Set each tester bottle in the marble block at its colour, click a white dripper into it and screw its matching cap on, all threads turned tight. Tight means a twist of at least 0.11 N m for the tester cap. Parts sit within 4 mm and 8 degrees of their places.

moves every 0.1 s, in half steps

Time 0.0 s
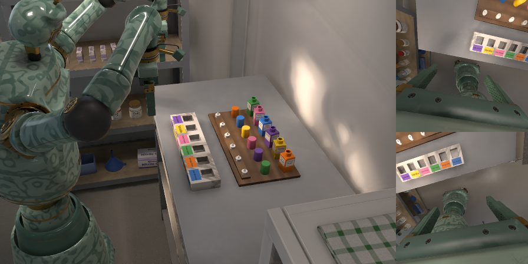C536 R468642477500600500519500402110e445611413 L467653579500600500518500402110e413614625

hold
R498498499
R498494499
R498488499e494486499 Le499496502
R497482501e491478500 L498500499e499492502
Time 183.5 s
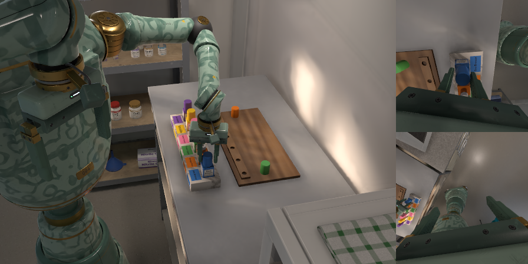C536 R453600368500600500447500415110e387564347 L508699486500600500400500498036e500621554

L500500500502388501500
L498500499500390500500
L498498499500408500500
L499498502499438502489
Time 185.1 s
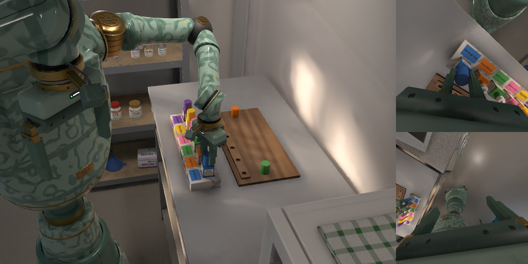C536 R453600368500600500447500415110e387564347 L508700486500600500449500586030e500621554

L500500500498612499500
L500500500500612500500
L500500500499614497500
L500500500498614499500
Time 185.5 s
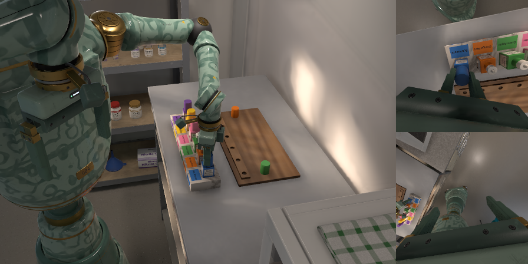C536 R453599368500600500447500415110e387564347 L508700486500600500529500596030e500622554

L500500500498612499500
L500500500498606499500e501496498
L500500500498582499500
L500500500498556499500
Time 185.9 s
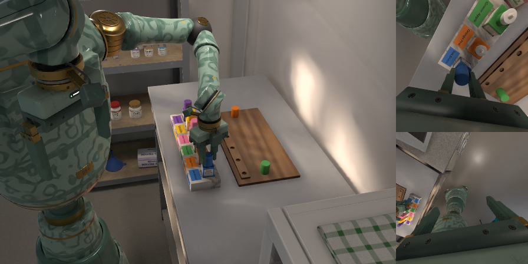C536 R453599368500600500447500415110e387563347 L509700486500600500585500552030e500622554

L497500501500536500500
L497500501500522500500
L500500500500512500500
hold
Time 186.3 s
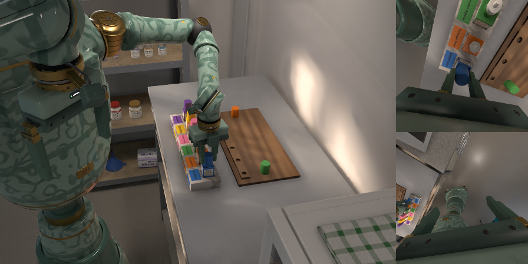C536 R453599368500600500447500415110e387563347 L508700486500600500593500537029e500622554

hold
L500500500500502500511
hold
hold
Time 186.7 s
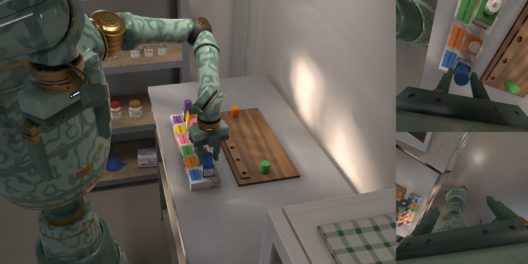C536 R453599368500600500447500415110e387563347 L509700486500600500593500536040e500622554

hold
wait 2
L499464502500484500500
L502434510500462500504
L513442545500440500500
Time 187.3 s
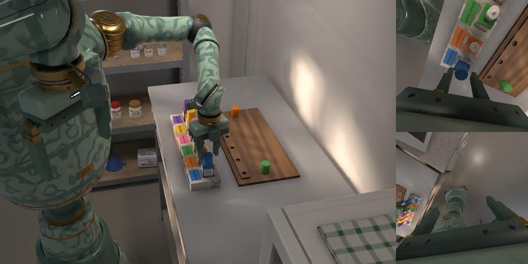C536 R453600368500600500447500415110e387563347 L509693487500600500588500547042e499619556

L528470582500424500500
L533494602499416502500
L535506608501412503500
L534512605502412501500
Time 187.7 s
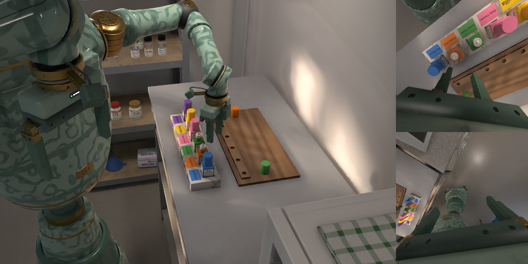C536 R453599368500600500447500415110e387563347 L515690506500600500547501588044e488613569

L534514601503414499500
L536516601501414498500
L535518603500416500500
L534520605502416501500
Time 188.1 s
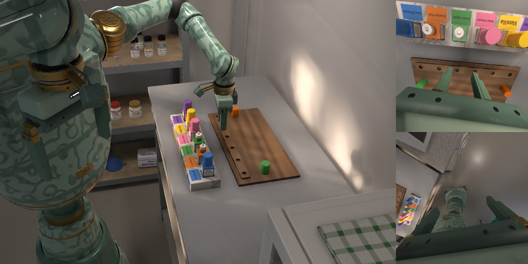C536 R453599368500600500447501415110e387563347 L522694528500600500485500599044e479608577

L533522602502414501500e475492518
L534522601500414500500e480498517
L534522601500416500500
L533524602503416499500
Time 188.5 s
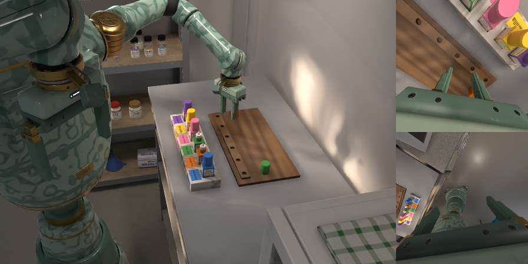C536 R453599368500600500447500415110e387563347 L528699550499600499429500570044e474606580

L531526601503420499500
L532526595500434500500
L530524590500452500500
L522522570503474499500
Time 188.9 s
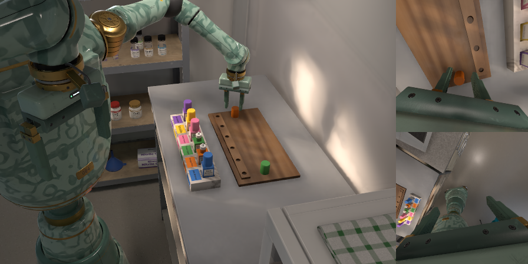C536 R453599368500600500447500415110e387564347 L534704571499600499404500527044e476608579

L515518546
L507510522
L503502508
hold
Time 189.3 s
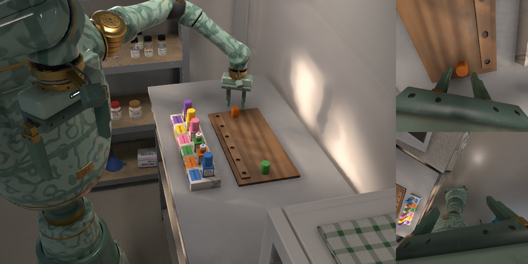C536 R453599368500600500447500415110e387564347 L536707577500600500403500524044e478609578

hold
hold
hold
L498516499
L498532499
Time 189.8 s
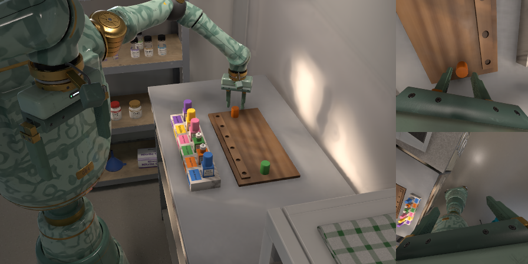C536 R453599368500600500447500415110e387564347 L536709577500600500403500524044e479610577

L498536499
L500528500
L500518500
L499510502
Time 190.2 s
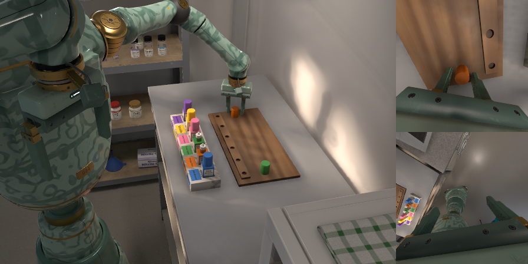C536 R453599368500600500447500415110e387564347 L536714577500600500403500524044e482612575

hold
L498500499
L498498499500500500481
L500498500
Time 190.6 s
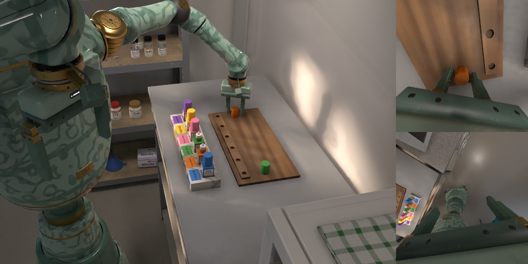C536 R453599368500600500447500415110e387564347 L536715577500600500403500524030e482613575

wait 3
L498500499500500500494
hold
hold
L495468488500480500500
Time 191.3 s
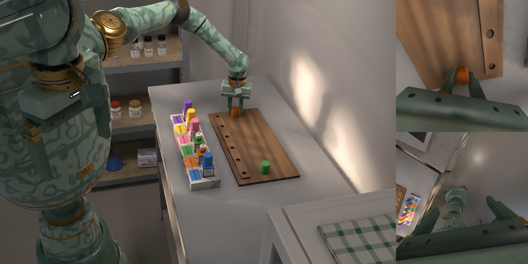C536 R453600368500600500447500415110e387564347 L536714577500600501403499523030e482613575

L486438470500456500500
L474428446497432501500
L465434424497412501500
L461444410499402502500
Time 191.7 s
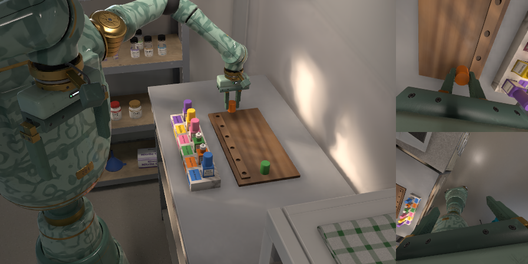C536 R453599368500600500447500415110e387563347 L531700564501600500405501469030e474606580

L457452404498400504500e477490513
L455458403498402504500e488494505
L455462400499402502500e497494501
L453468399499400502500
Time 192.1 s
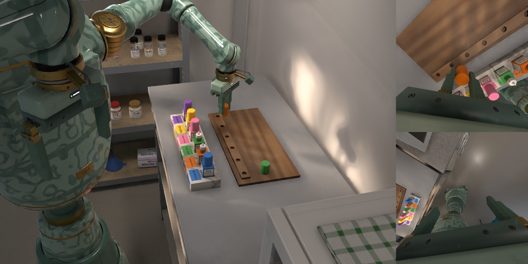C536 R453600368500600500447500415110e387564347 L522691543501600500449501414030e471603582

L454470397498400504500
L453474399498402504500
L453478399498402504500
L453484399499400502500
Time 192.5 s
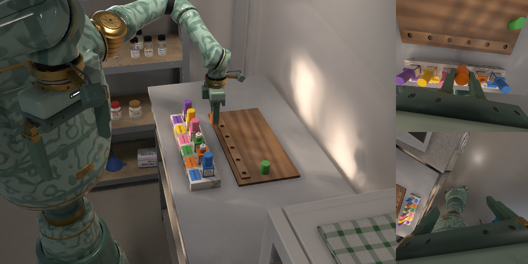C536 R453599368500600500447500415110e387564347 L513686522500600500518500402030e476605579

L454492397501404503500
L455506403501420503500
L463520415499442502500
L476534447498468499500
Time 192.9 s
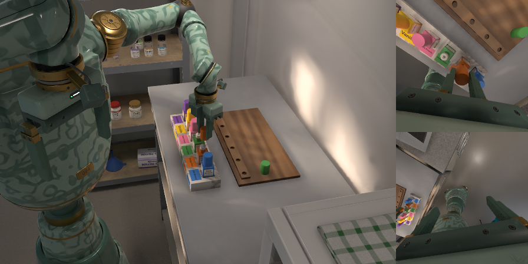C536 R453600368500600500447500415110e387564347 L505689503500600500564500423030e487613571

L489540478498488499500
L496526498
hold
hold
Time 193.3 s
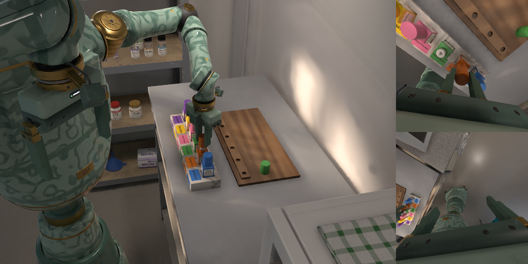C536 R453599368500600500447500415110e387564347 L505693502500600500566499425030e489616569

hold
L500500500
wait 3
L497506501
L497512501
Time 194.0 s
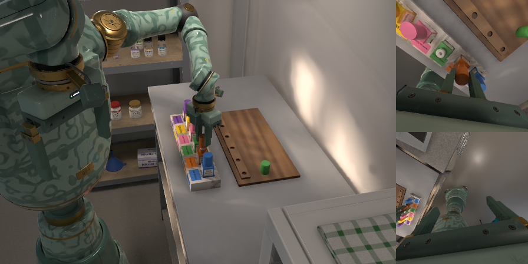C536 R453599368500600500447500415110e387564347 L505694502500600500566500425030e489616568

L500514500
L500512500
L500510500
L500508500
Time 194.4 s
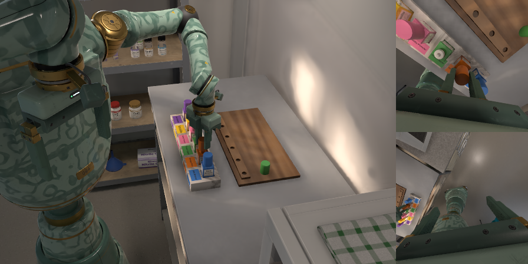C536 R453599368500600500447500415110e387564347 L505697502500600500566500425030e489617568

L499506502
L499502502
hold
hold
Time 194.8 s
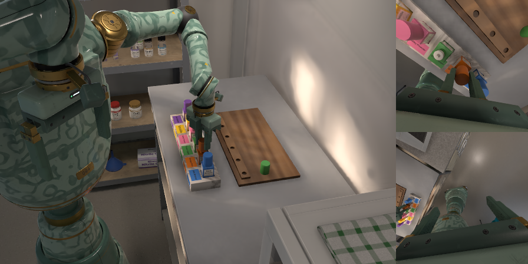C536 R453599368500600500447500415110e387564347 L505698502500600500566500425030e489618568

L498504499500522500500e505496496
L500508500500550500500
L500506500500578500500
L500506500498600499500
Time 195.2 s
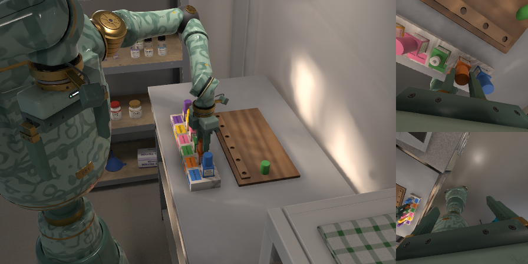C536 R453599368500600500447501415110e387564347 L505698502500600500539500408030e490617567

L500506500498612499500
L502506501498614499500
L502506501498614499500
L500506500498616499500
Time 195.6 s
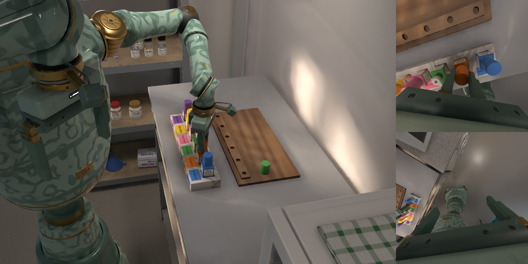C536 R453599368500600500447501415110e387564347 L505698502500600500459500409030e490618567

L500506500498614499500
L500506500498614499500
L500504500498614499500
L500504500498616499500
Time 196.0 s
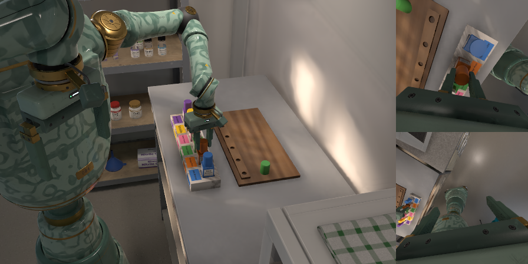C536 R453599368500600500447500415110e387564347 L505698502500600500405500468030e490618567

L501504498498614499500
L501504498498614499500
L500504500498614499500
L500504500498614499500e503494499
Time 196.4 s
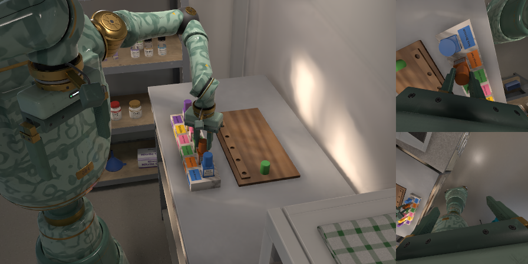C536 R453599368500600500447500415110e387564347 L505698502500600501413500549030e490618567

L500504500498614499500
L500504500498616499500
L500504500498614499500
L500504500498614499500
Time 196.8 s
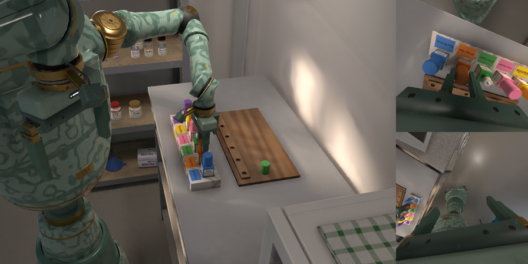C536 R453599368500600500447500415110e387564347 L505698502500600500478500597030e490618567

L500504500498614499500
L500504500498616499500
L500504500498614499500
L500504500498614499500
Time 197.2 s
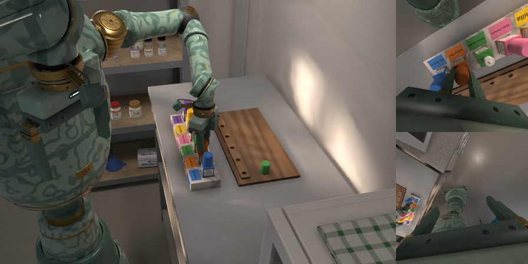C536 R453599368500600500447500415110e387564347 L505699502500600500556500583030e490618567

L500504500498614499500
L500504500500610500500
L502504501500592500500
L502504501498564499510
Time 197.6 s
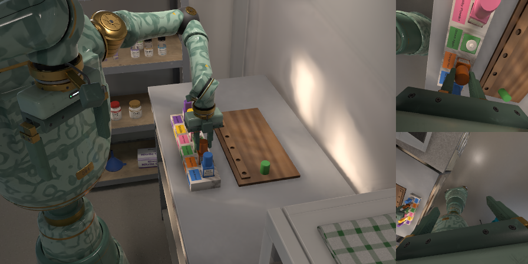C536 R453599368500600500447500415110e387564347 L505699502500600500598500521030e490618567

L502504501498514499507
L500502500500466500500
L500500500502424501500
L498498499502400501500
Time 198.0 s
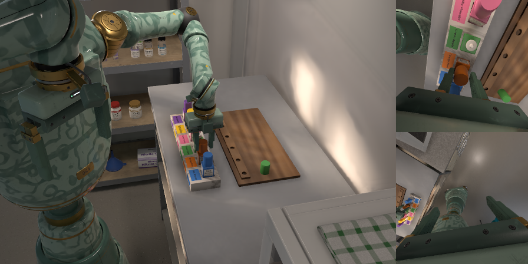C536 R453599368500600500447500415110e387564347 L505699502500600500593500537037e490618567

L500498500500388500500
L499500502500386500500
L499500502502386501500e503494499
L500500500502386501500
